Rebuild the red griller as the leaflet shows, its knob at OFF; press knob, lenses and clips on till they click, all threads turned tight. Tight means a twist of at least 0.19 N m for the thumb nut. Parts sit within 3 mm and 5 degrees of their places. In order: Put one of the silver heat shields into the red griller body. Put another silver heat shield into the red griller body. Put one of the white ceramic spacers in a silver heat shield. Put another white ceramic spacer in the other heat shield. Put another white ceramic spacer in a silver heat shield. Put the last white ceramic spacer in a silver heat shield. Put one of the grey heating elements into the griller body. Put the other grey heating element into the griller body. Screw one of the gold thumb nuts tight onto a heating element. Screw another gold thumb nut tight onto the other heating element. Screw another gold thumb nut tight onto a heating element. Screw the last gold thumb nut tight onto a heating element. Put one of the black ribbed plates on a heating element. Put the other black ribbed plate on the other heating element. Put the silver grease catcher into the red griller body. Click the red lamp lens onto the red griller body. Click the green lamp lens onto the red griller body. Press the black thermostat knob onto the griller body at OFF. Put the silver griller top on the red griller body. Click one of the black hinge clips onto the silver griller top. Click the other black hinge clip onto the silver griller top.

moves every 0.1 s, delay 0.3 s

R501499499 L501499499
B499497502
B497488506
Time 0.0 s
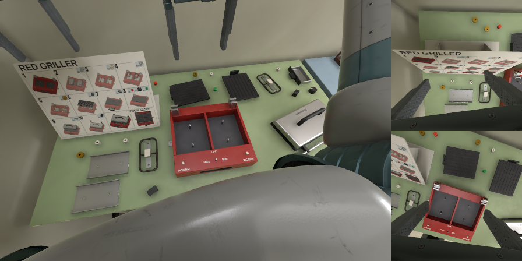C561 R504567346500600500595500532128e587520350 L399567344500600500595500532128e359514270

B495475512
B493463518
B491454523
B490447527
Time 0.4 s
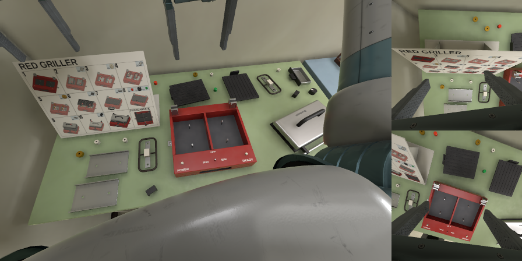C561 R505567346501600500595499532128e588520349 L400568344500600500595500532128e359514271

B489441530
L498500499 B489438531
B489439531
B489441530
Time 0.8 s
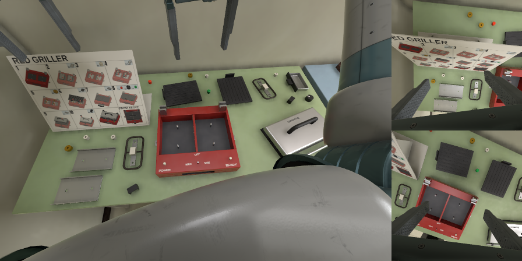C561 R505567346500600500595500532128e586520349 L400567344500600500595500532128e356514272

B489445528
B491453524
B493463519
B495473514
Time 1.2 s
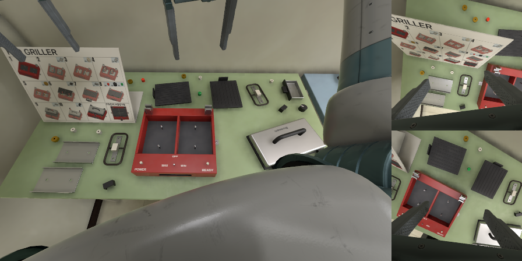C561 R504567346500600500595500532128e585520349 L399567344500600500595500532128e356514271

B497485508
hold
hold
hold
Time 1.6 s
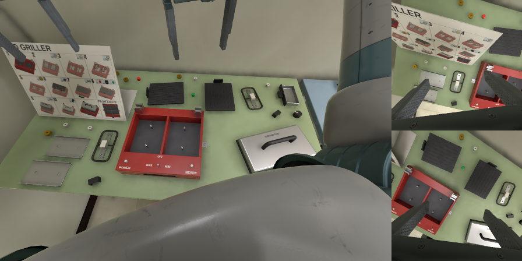C561 R504567346500600500595500532128e585520350 L399567344499600500595501532128e357514270

hold
hold
hold
hold
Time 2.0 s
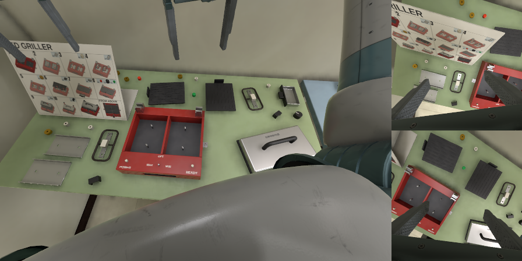C561 R505567346500600500595500532128e587520350 L399568344500600500595500532128e359514270

hold
hold
L496504494500496500500
L491510488500490500493
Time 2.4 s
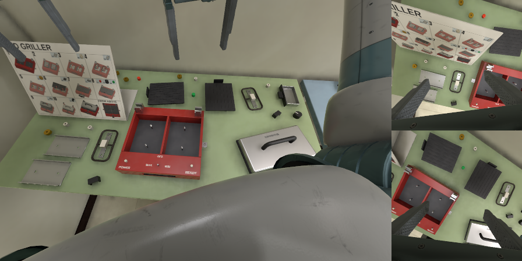C561 R504567346500600500595500532128e587520350 L399567344500600500595500532128e359514270

L483526479500482500500
L476541471500475500493
L472553467500471500500
L472557466500470500495e475527465
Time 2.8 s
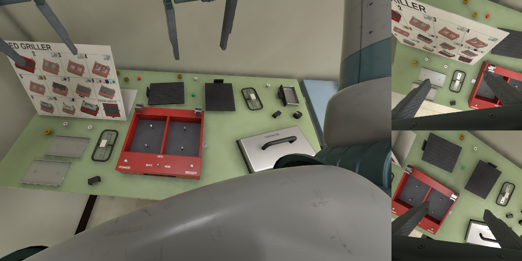C561 R504567346500600500595500532128e587520350 L397570341500600500592500539121e357515268

L472558466500470500500e477527464
L473558466500470500495e480527465
L473558466500470500500
L472558466500471500495
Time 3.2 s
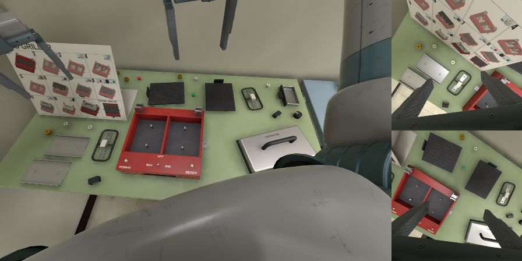C561 R504567346500600500595500532128e587520350 L387589330500600500573500569112e348523257

L473557467500471500500
L474555468500472500497
L477550472500476500500
L482544477500480500500e495518480
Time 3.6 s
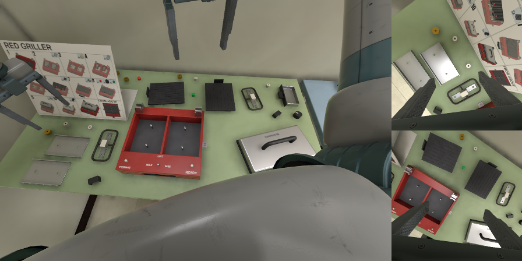C561 R504567346500600500595500532128e587520350 L377611318500600500542500591102e341534243

L488534485501487500500e497510487
L494523491501493500500e499506495
L498511496500497500500e500505501
hold
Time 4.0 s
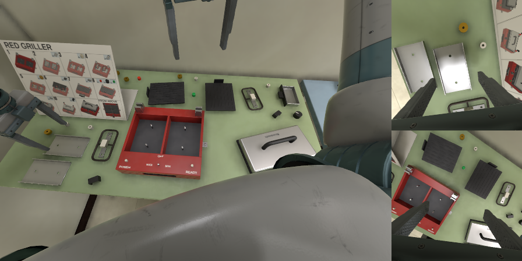C561 R504567346500600500595500532128e587520350 L369629309500600500513500599099e338543233

hold
hold
hold
hold
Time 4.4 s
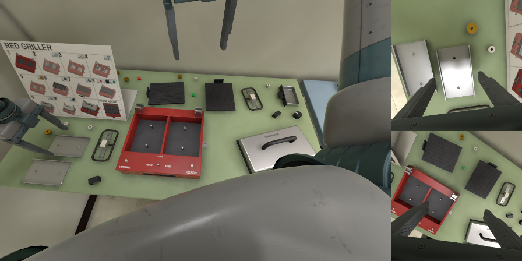C561 R504567346500600500595500532128e587520350 L367634308501600500509500600099e337545231

hold
L503498499
hold
hold
L501498499
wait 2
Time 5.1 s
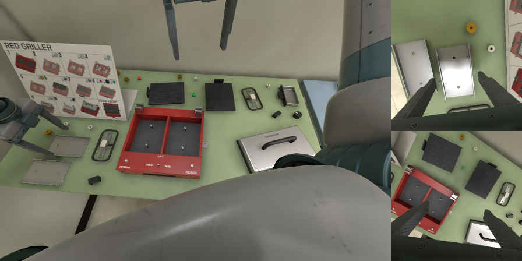C561 R504567346500600500595500532128e587520350 L368634308500600500509500600099e337545231

L501507499
L501516499
L501525499501500501500
L501528498
L501524499
L501518499
